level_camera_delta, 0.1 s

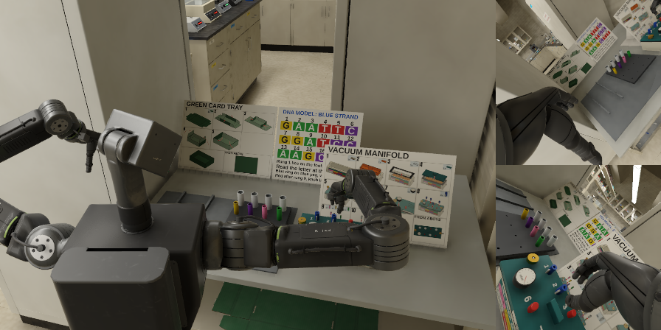R 241 806 1113, -2 99 13, -17 -14 98, 27, tips 13 20 105, 20 59 106, 5 59 105, -8 33 55, -18 33 50. L -446 606 1095, 0 100 0, -46 0 -89, 81, tips 13 10 103, 18 -89 104, 3 -90 105, -11 -90 102, -24 -88 86. Base. Camera 1780, -2 50 86, 100 4 0

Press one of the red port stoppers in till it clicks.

R520499483500521500501t500499501i501500500m500500500l500500500 L500500500500500500500 B500500500
